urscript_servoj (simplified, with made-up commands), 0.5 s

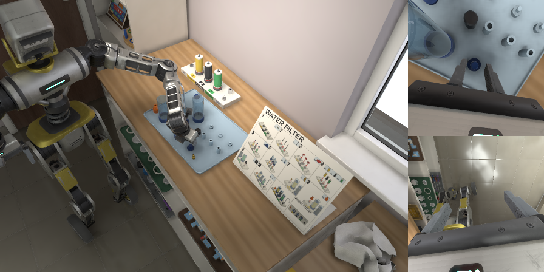R joints -12 112 32 132 -61 89 -129, 288 -283 298, 0 0 -100, 0 -100 0, 110. L joints 60 47 -72 88 -125 101 135, 467 335 58, -5 37 -93, 99 12 0, 37. Torso joints 452. Base. Camera 1129 -305 1111, -45 50 -74, 74 67 0
right: servoj([-0.2037, 1.9540, 0.5646, 2.3080, -1.0674, 1.5575, -2.2584])
right: rq_move(0)
left: servoj([1.0529, 0.8122, -1.2562, 1.5389, -2.1828, 1.7628, 2.3613])
left: rq_move(169)
set_torso([0.452])
set_base([0.000, 0.000, 0.0000])

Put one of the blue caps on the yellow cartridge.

left: servoj([1.0225, 0.7977, -1.2690, 1.5082, -2.2050, 1.7184, 2.3621])
set_base([0.000, 0.000, -0.0002])
